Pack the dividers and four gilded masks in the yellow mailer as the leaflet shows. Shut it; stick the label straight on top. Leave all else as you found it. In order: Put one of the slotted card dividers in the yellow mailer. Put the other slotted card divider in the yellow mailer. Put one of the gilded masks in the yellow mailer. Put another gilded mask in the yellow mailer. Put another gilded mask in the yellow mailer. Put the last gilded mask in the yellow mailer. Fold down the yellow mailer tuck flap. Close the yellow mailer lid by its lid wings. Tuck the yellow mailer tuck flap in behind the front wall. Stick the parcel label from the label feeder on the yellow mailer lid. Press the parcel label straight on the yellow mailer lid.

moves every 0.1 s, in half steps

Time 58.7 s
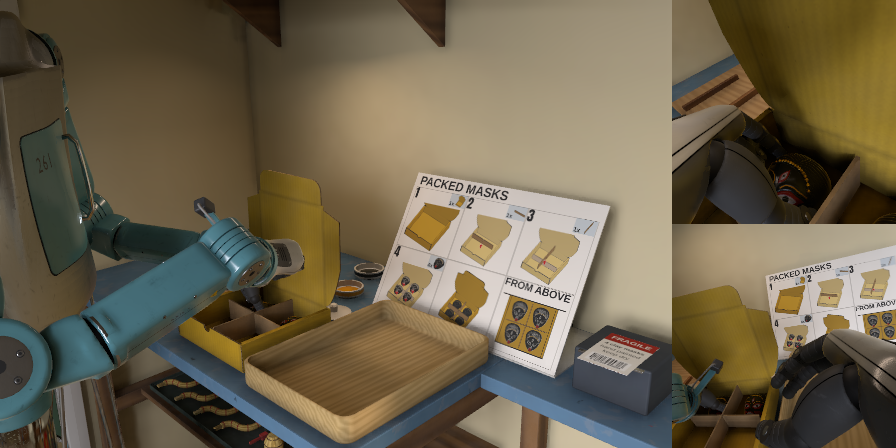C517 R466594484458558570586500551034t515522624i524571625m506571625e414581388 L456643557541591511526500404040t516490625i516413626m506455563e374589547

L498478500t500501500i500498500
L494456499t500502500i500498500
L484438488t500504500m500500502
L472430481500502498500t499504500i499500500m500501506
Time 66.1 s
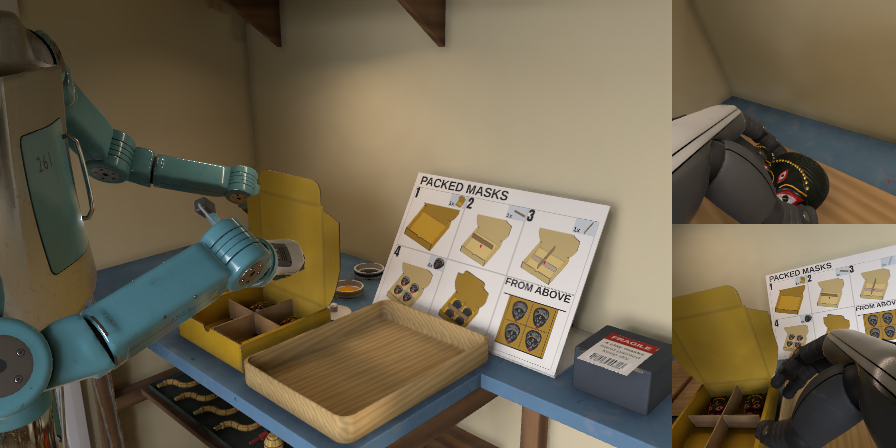C517 R466594484458558570586500551034t515522624i524571625m506571625e414581388 L463627629549587508516500401038t515487624i516413626m506455563e377566587

L407472440503506478500
L408478434503508478500e383466518
L408478434501508478500e391460512
L411478430501508478500
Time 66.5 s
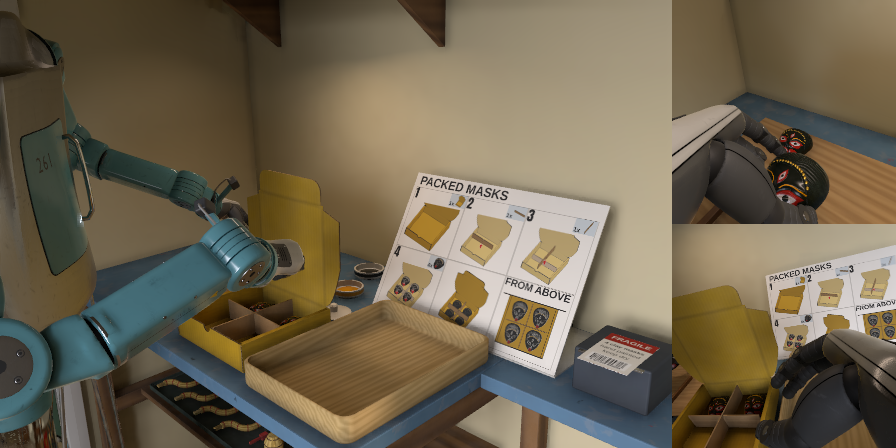C517 R466594484458558570586500551034t515522624i524571625m506571625e414581388 L444621615562578507511500401038t515487624i516413626m506455563e352559591

L414480427501506480500e395490466
L429484416502506484500e406510446
L446490405502506490500t504477496e420530426
L466494396e447538428
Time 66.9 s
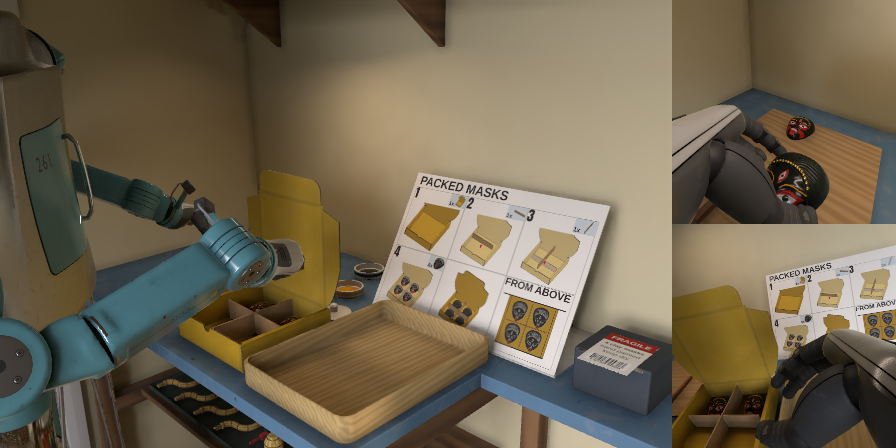C517 R466594484458558570586500551034t515522624i524571625m506571625e414581388 L431618596569572504506500400038t515487624i516413626m506455563e333560582

L478498392500504500500e469536438
L485500388500506502500e482534447
L487502386500506502500e488534446
L493502388499504504500e497540440
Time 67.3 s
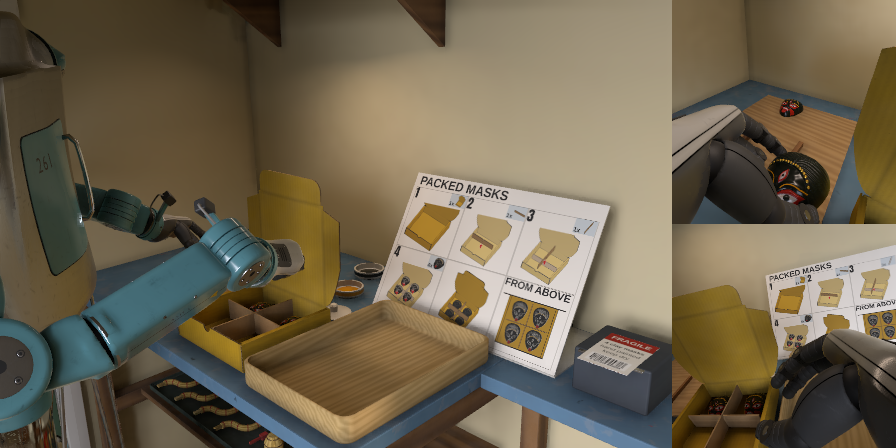C517 R466594484458558570586500551034t515522624i524571625m506571625e414581388 L427618573568573502503501400038t516487625i516413626m506455563e328568569

L501504389499500506500e510548430
L523510392498496510500e535564418
L542514397497490514500e565574404
L559518403497486520500e593574400
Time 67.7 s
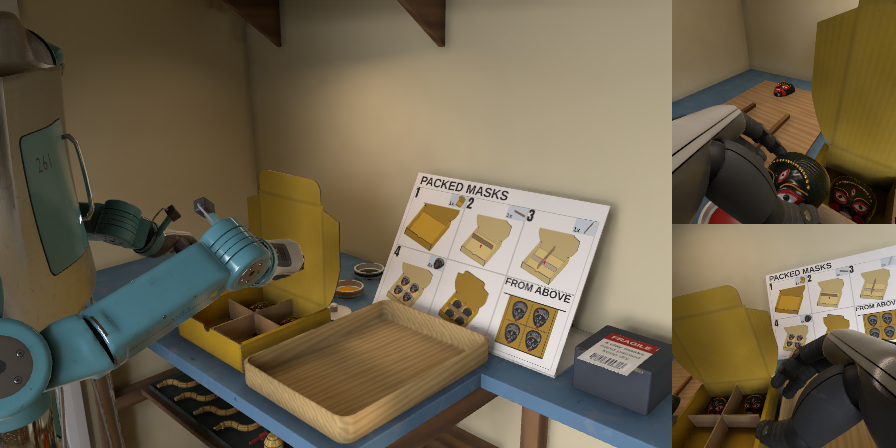C517 R466594484458558570586500551034t515522624i524571625m506571625e414581388 L433620551562578505508500400038t517487625i516413626m506455563e335581552

L567518405497484522500e619562419
L569518405495484521500e629546429
L568518409495482521500e624528418
L568518409495482521500e620512406
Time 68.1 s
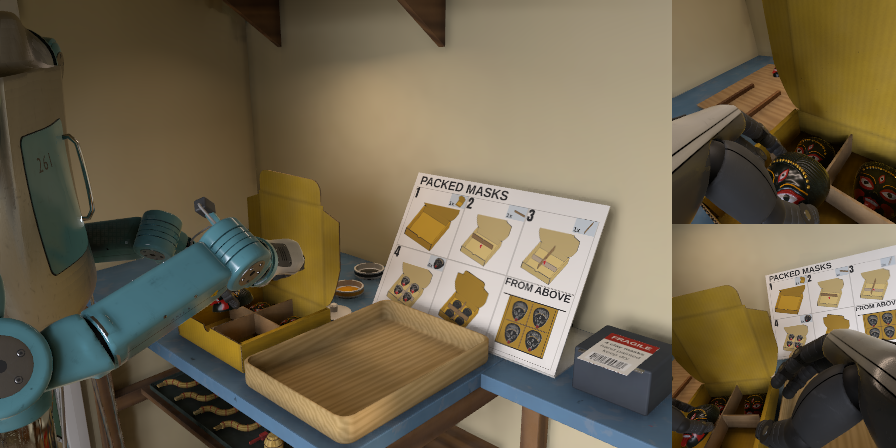C517 R466594484458558570586500551034t515522624i524571625m506571625e414581388 L447625532548587510521500402038t517487625i516413626m506455563e360591534

L565516412496484519500e617498426
L542510444497492512500e578494463
L515502481499498506500
hold
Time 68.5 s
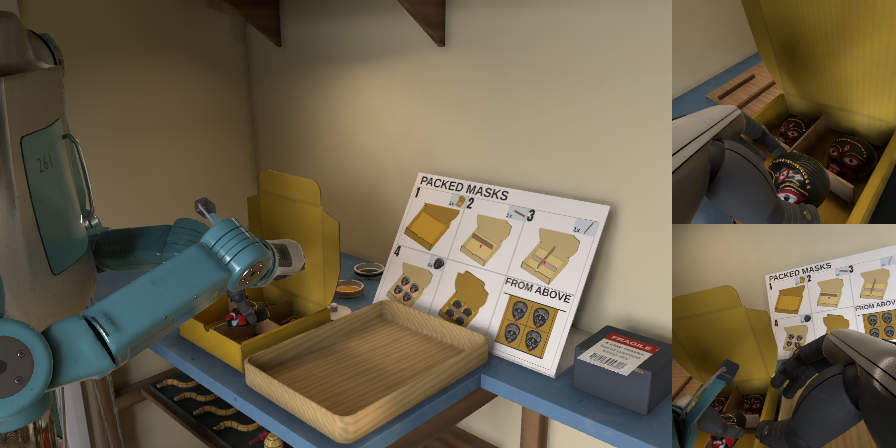C517 R466594484458558570586500551034t515522624i524571625m506571625e414581388 L454627522540591512527501404038t517487625i516413626m506455563e377590524

Lt501477496
hold
L500514500e502500509
L500540498e508500518
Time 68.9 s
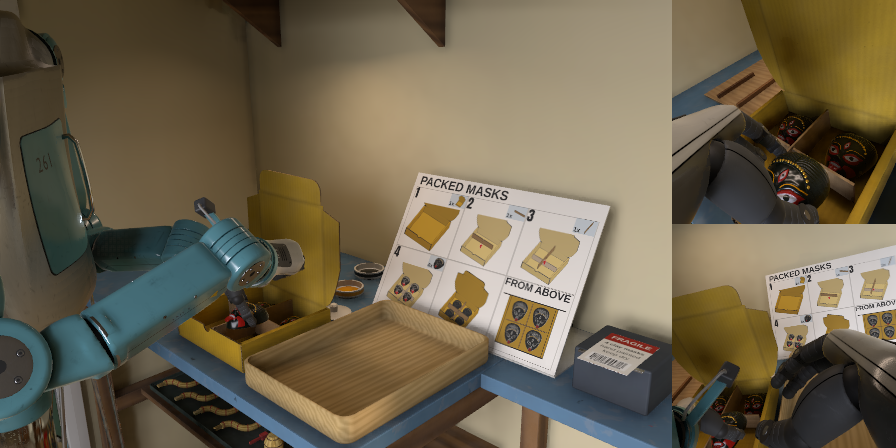C517 R466594484458558570586500551034t515522624i524571625m506571625e414581388 L454629522540591511526500404038t516487625i516413626m506455563e377590525

L500558498e507500514
L500562500e503500505
L500552500e502500500
L500538500e505500505
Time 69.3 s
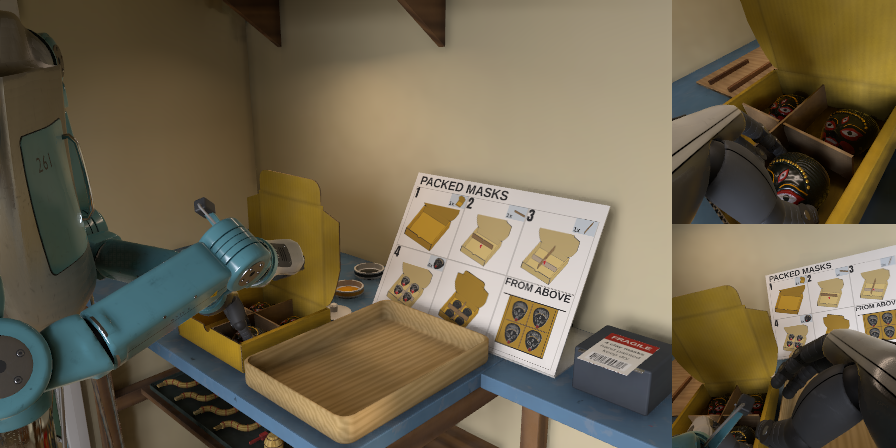C517 R466594484458558570586500551034t515522624i524571625m506571625e414581388 L454641522540591511526500404038t516487625i516413626m506455563e378590526

L500522500e505500507
hold
hold
hold
L498502502t501483498i500518499
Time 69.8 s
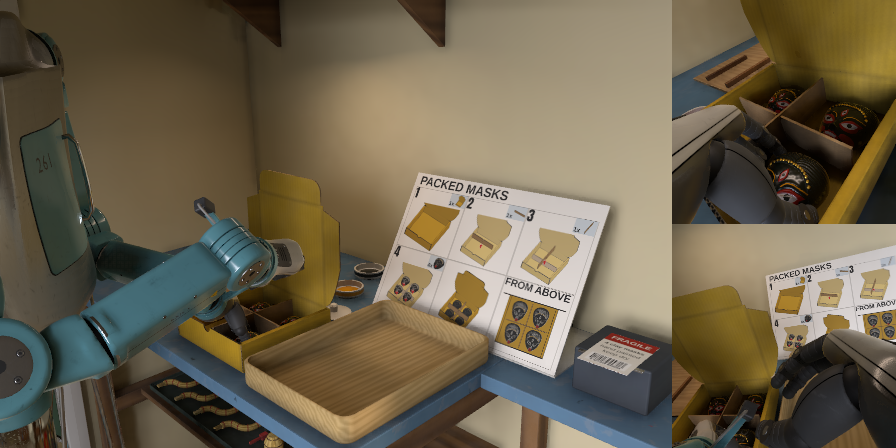C517 R466594484458558570586500551034t515522624i524571625m506571625e414581388 L454643522541591511526500404038t516487625i516413626m506455563e379590527

Lt500494500i500506500
L498502502t500501500i500499500
L498498502t500501500
L498480502i500499500
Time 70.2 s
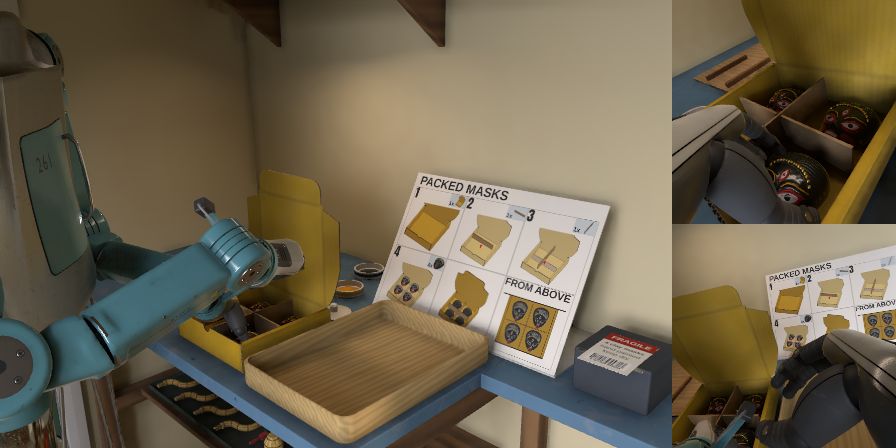C517 R466594484458558570586500551034t515522624i524571625m506571625e414581388 L454643522540591511526500404041t517489625i516411626m506455563e379590527

L500456500
L500434502t499502500m500500502
L494426509500502498500t499506500m500501506
L476436533502508492500t499505500m500502507e466504548
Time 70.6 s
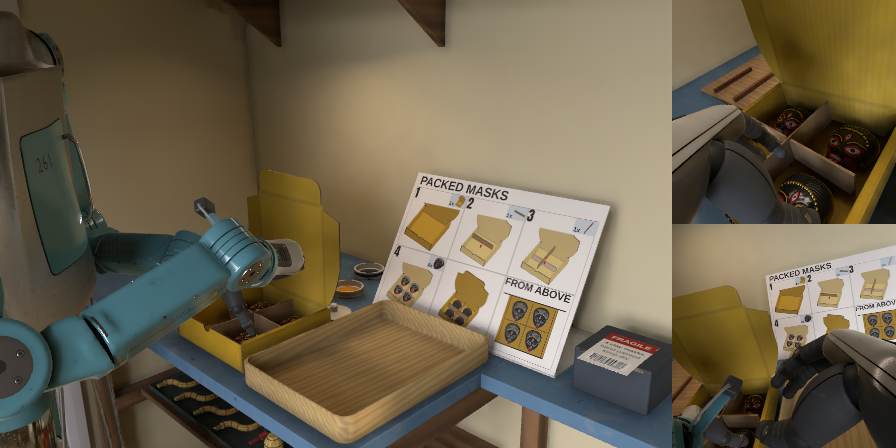C517 R466594484458558570586500551034t515522624i524571625m506571625e414581388 L453631523541591511526500403042t516491625i516411626m506456565e377591529

L455452562503512486500i499501500m500501507e437502578
L440470581502514482500m500500506e404494587
L435480588503516480500e384482584
L434484590505516479500e384466594
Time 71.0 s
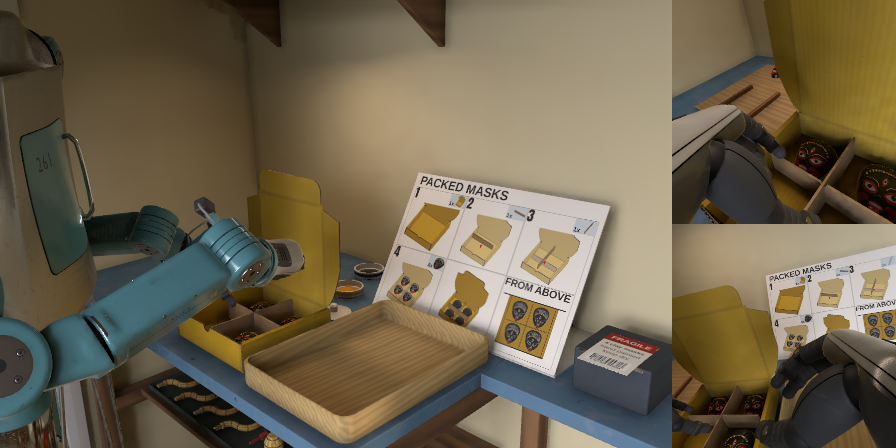C517 R466594484458558570586500551034t515522624i524571625m506571625e414581388 L442623538552585507516499401045t515494625i515412626m506457573e359589545

L434484592505516479500m500500501e393446607
L436486592503516478500e404426613
L442486593503516480500e419412611
L462488596501510486500e447412599
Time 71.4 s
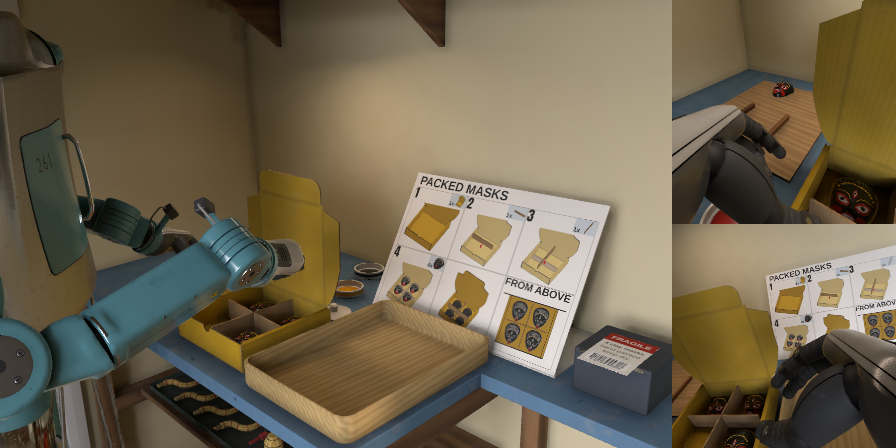C517 R466594484458558570586500551034t515522624i524571625m506571625e414581388 L429619557565576502504500400045t515494625i515412626m506457574e339575569

L483492603502504490500e475420582
L500498607501498494500e485440556
L510500609501496496500e480464524
L514500608500494498500e475484500
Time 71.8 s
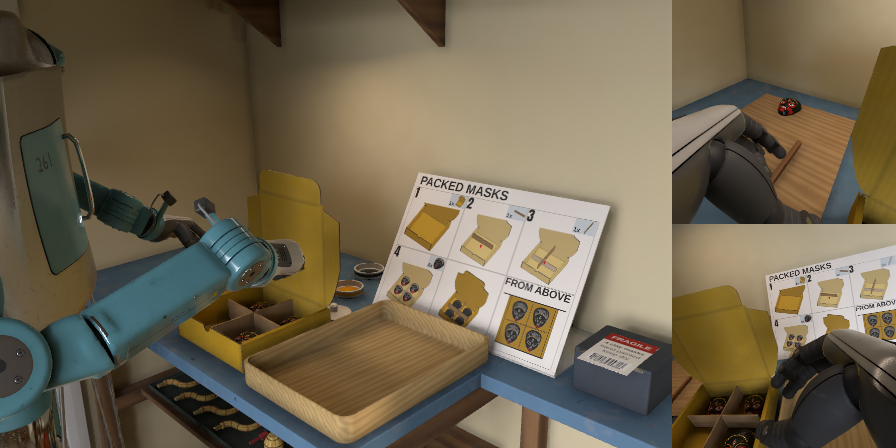C517 R466594484458558570586500551034t515522624i524571625m506571625e414581388 L429618579569572501503500400045t515494625i515412626m506457574e334562581

L512500607502494498500e484490498
L512500607502494498500e493492503
L516498608500494500500e506492512
L520496607499492506500e526486529
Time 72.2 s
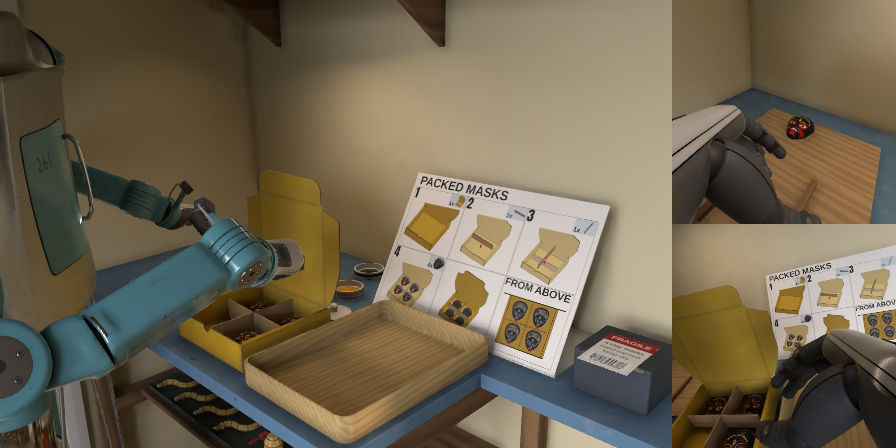C517 R466594484458558570586500551034t515522624i524571625m506571625e414581388 L431618602570572504506500400045t515494625i515412626m506457574e332559582

L527494607499488514500e549478546
L534494604499486520500e566474554
L536492603497486524500e574474552
L536492603496486526500e578476545
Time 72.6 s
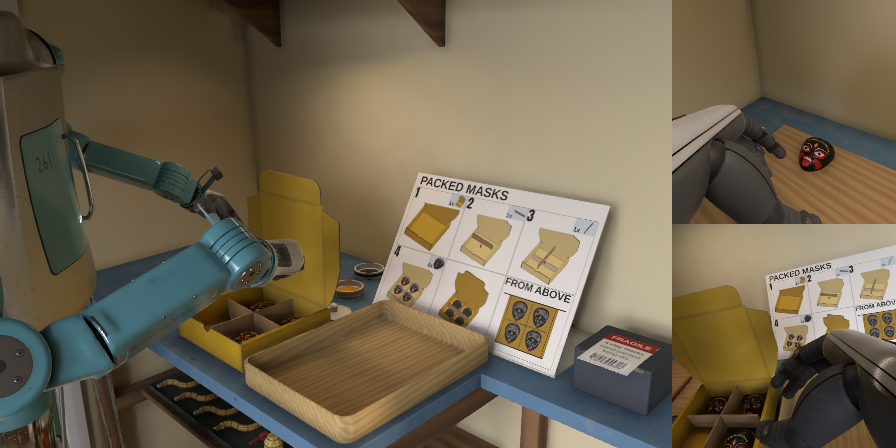C517 R466594484458558570586500551034t515522624i524571625m506571625e414581388 L438617624560580508515499401045t515494625i515412626m506457574e345555592

L534490604496484526500
L534490604496484526500
L533490598497486524500
L521494560498492516500
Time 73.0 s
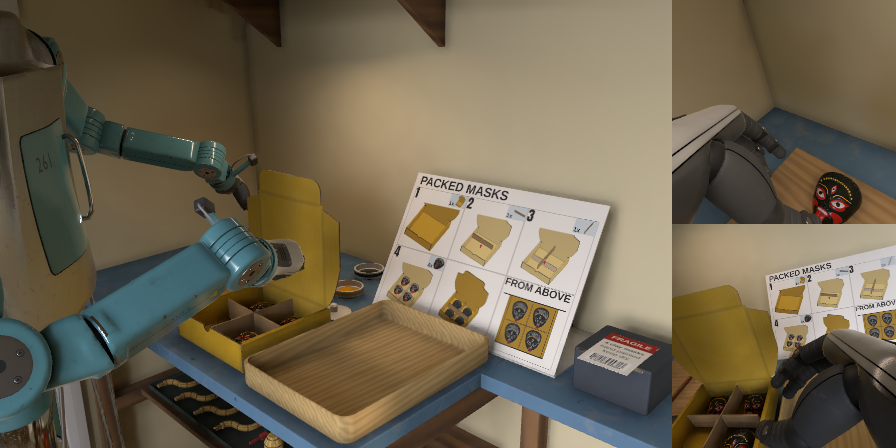C517 R466594484458558570586500551034t515522624i524571625m506571625e414581388 L444616646543589511526500403045t515494625i515412626m506457574e362553597

L508498520
hold
hold
hold
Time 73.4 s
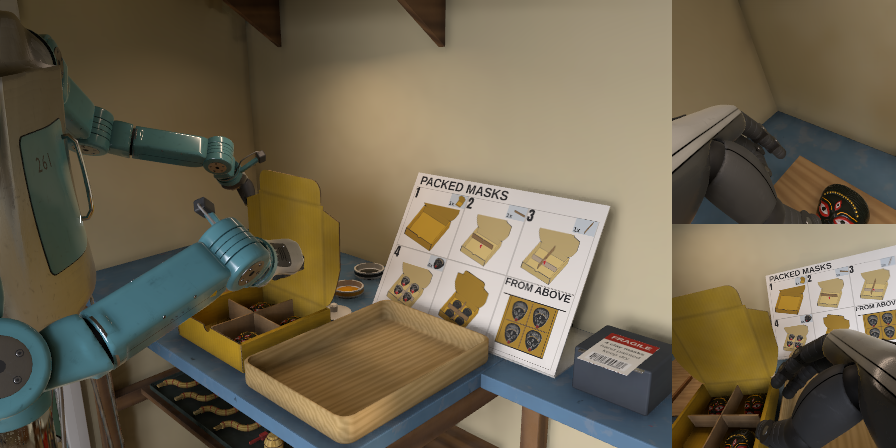C517 R466594484458558570586500551034t515522624i524571625m506571625e414581388 L445615648540591512527500404045t515494625i515412626m506457574e365554597

hold
L516538504t500506500i501495500
L531574507t500507500i501494500
L542594506i500495499
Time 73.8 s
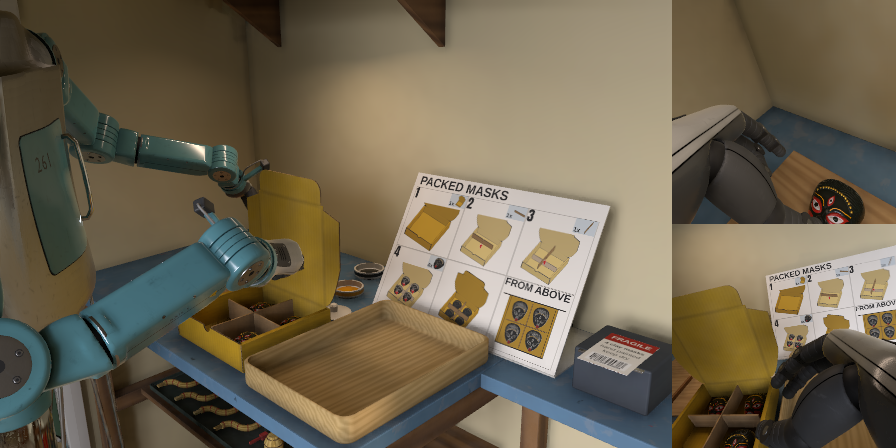C517 R466594484458558570586500551034t515522624i524571625m506571625e414581388 L448623649540591511527500404051t515498625i515408626m506457574e370559594

L542588506500498498500
L533568501
L520546501500500500500
L516536504
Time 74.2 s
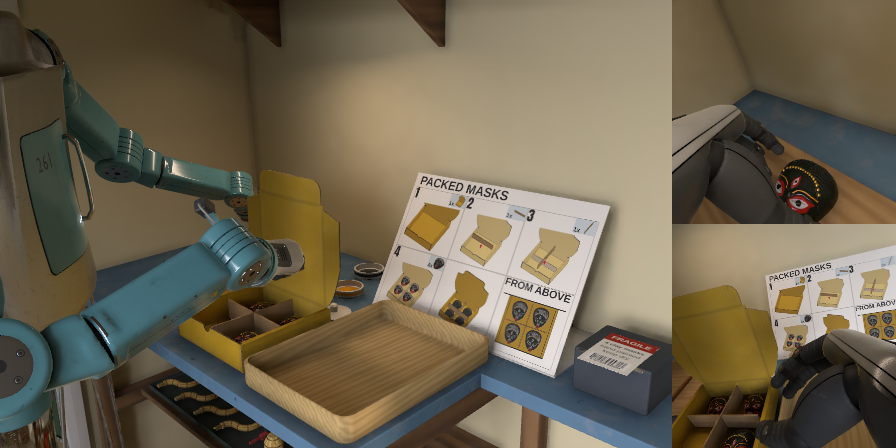C517 R466594484458558570586500551034t515522624i524571625m506571625e414581388 L455637650541591511527500404054t515500625i515406625m506457574e384566586

L513532505
L510520502
hold
hold
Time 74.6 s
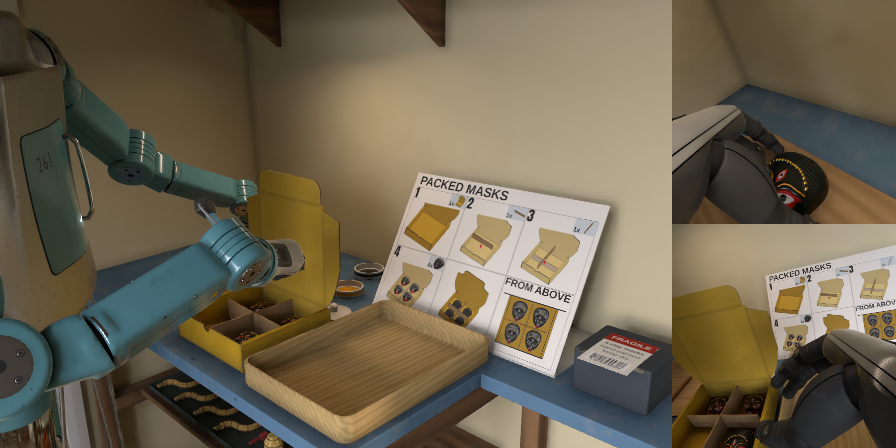C517 R466594484458558570586500551034t515522624i524571625m506571625e414581388 L457642651541591511527500404054t515501625i515406625m506457574e390566583

hold
hold
Lt500496499i500506500
hold
Lt500496500i500506500
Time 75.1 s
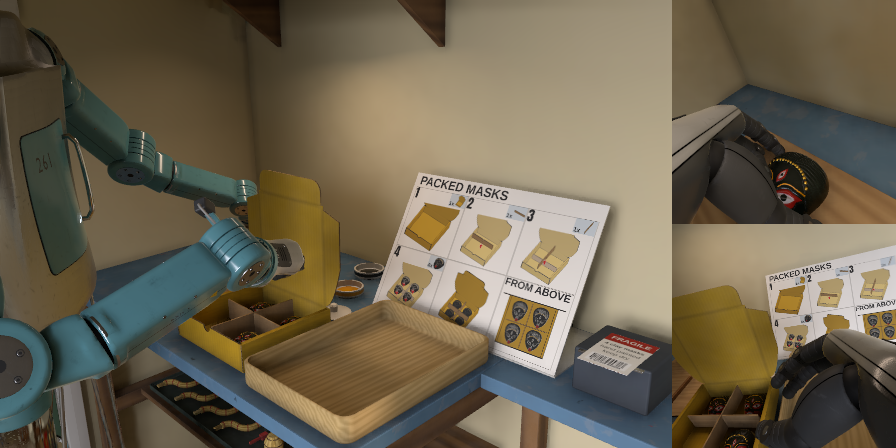C517 R466594484458558570586500551034t515522624i524571625m506571625e414581388 L457642651541591511527500404049t516497624i515410625m506457574e390566583

Lt500494500i500506500
Lt499494500i500501500
hold
Lt500495500
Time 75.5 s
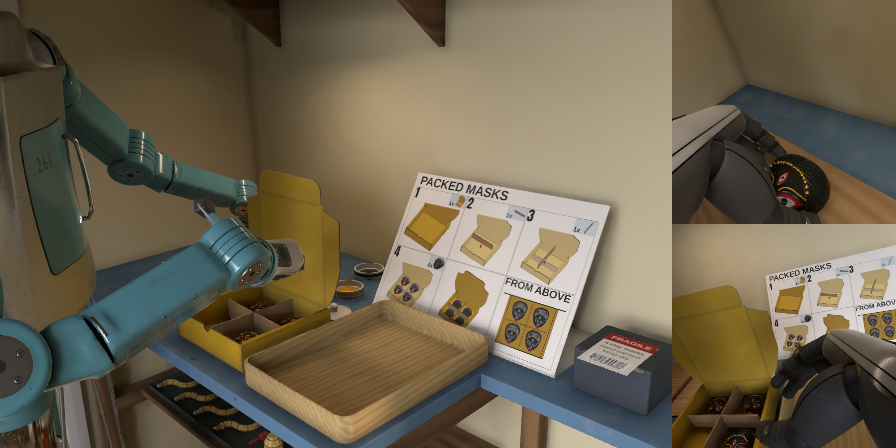C517 R466594484458558570586500551034t515522624i524571625m506571625e414581388 L457642651541591511527500404043t515492624i515413625m506457574e390566583

Li500506500
Lt501487500i501515500m500500498
Lt501479498i502524498m500500497
Lt501476497i502524497m500500497
Lt501475496i502525496m500500497
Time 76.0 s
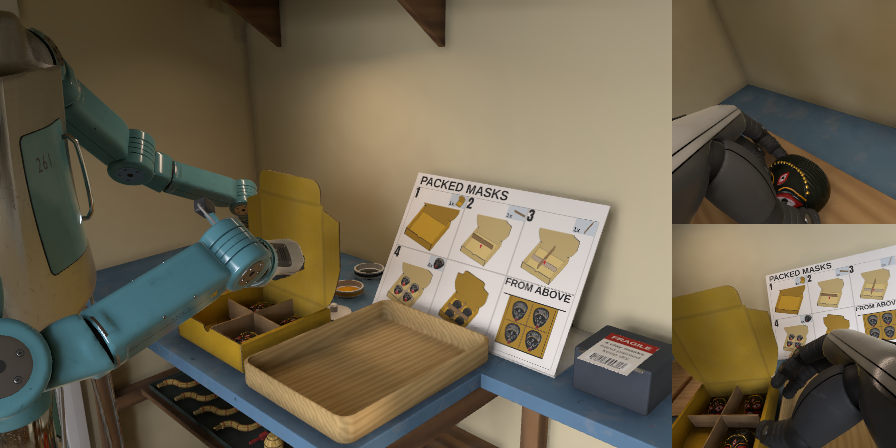C517 R466594484458558570586500551034t515522624i524571625m506571625e414581388 L457642651541591511527500404038t516490624i515416625m506457571e390566583

Lm500500497
Lm500500497
Lm500500497
L500498500
L500478500m500500497
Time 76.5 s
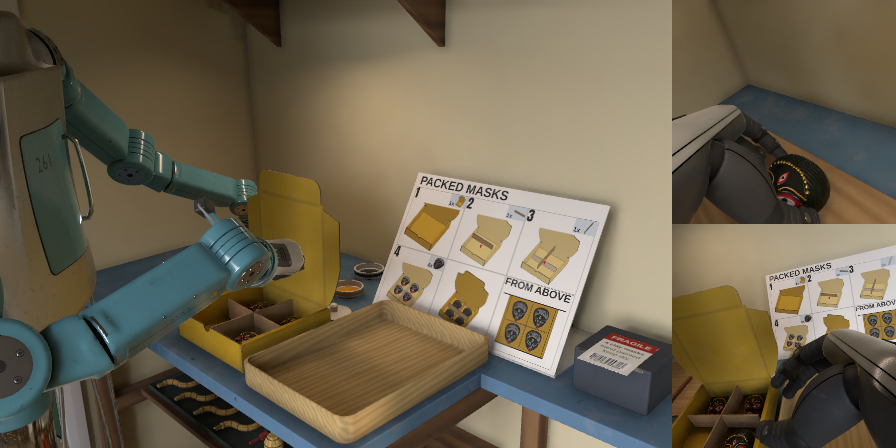C517 R466594484458558570586500551034t515522624i524571625m506571625e414581388 L457641651541591511527500404038t516489624i515416625m506457567e390566583

L497454497500500498500
L486436478501502494500e422484537
L473434457502506490500m500499498
L458448431504510484500
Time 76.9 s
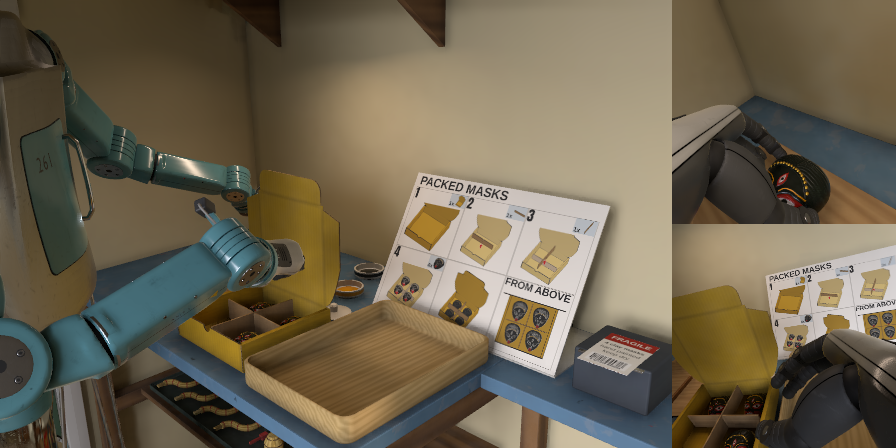C517 R466594484458558570586500551034t515522624i524571625m506571625e414581388 L454630646544589512526500403038t515489624i515416625m506456564e375564590

L448464412503512480500
L443472401503514478500
L443476401503514478500
L443478401503514478500e405482486
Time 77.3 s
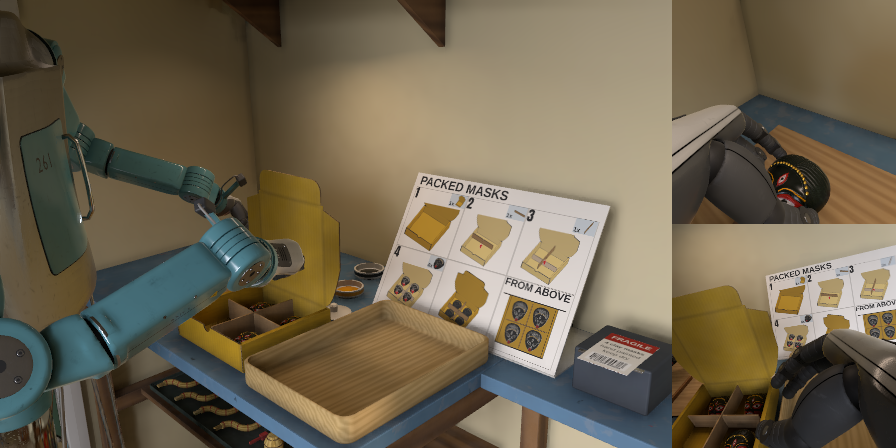C517 R466594484458558570586500551034t515522624i524571625m506571625e414581388 L443623627558581510517500401038t515489624i515416625m506456563e352560591

L443478401503512478500e411488475
L448480398503512480500e418500463
L457486394502512484500e424522439
L468492390500508490500
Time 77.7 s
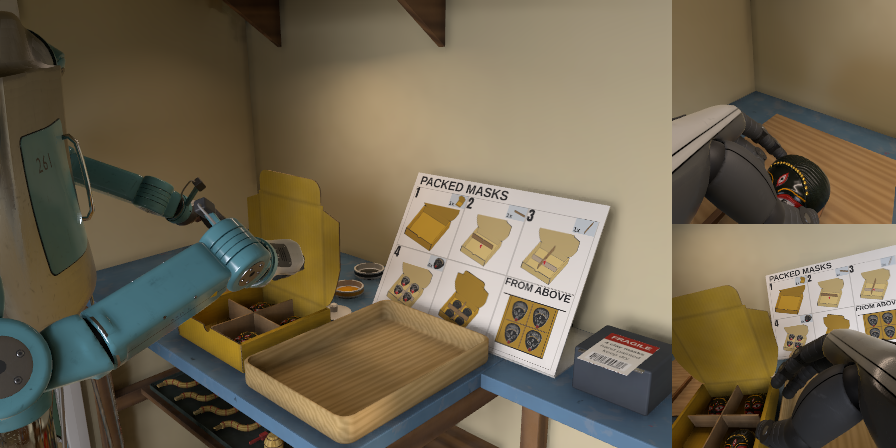C517 R466594484458558570586500551034t515522624i524571625m506571625e414581388 L433619605569573506508500400038t515489624i515416625m506456563e334560583

L477496388501506496500
L483498387500506500500e477530448
L487500386500506502500e486530452
L489500387499506504500e492534447
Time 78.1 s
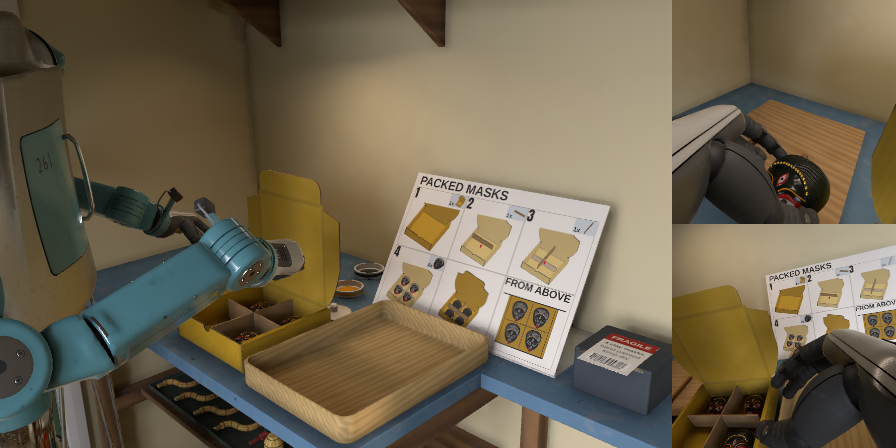C517 R466594484458558570586500551034t515522624i524571625m506571625e414581388 L429618581569572503504501400038t515489624i515416625m506456563e328567571

L491502387499504504500e496538437
L501508389498496510500e517554424
L516516395497488520500e546570408
L532522407496482526500e574574400
